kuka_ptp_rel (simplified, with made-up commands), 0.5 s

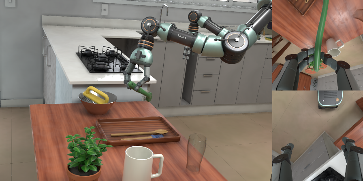R joints 27 0 88 0 -115 -90, 544 -236 293, 0 0 -100, 0 100 0, 126, tips 0 -75 146, 12 74 147, -12 74 147. L joints 20 47 76 24 -94 -14, 491 635 321, 4 36 -93, -100 2 -3, 9, tips 0 12 145, 12 -14 146, -12 -13 147. Torso joints 927. Camera -42 1776 721, 39 -86 -31, -89 -44 9

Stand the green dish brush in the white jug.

R: PTP_REL {A1 -0.06, A2 0.02, A3 0.10, A4 0.02, A5 -0.05, A6 -0.01}
L: PTP_REL {A1 -15.00, A2 11.63, A3 7.99, A4 -6.06, A5 9.52, A6 5.49}
L: GRIP(0.0)
